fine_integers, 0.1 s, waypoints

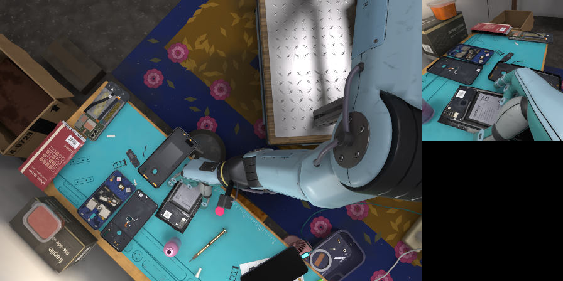R 620 409 23, 38 52 -76, 80 -59 -1, 60, tips 15 -4 124, 15 98 126, 6 44 74, -10 40 66, -21 39 60. Camera 541 384 892, 1 -13 -99, -100 5 -2
61984,40942,2253,-24008,-12066,-8706,5990,1510,-408,12423,1492,9791,12578,638,4375,7400,-995,4002,6626,-2133,3901,5983

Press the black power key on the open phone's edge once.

62816,42172,2030,-24230,-12430,-8281,6015,1517,-413,12420,1489,9784,12580,639,4399,7358,-1000,4000,6637,-2080,3902,5901
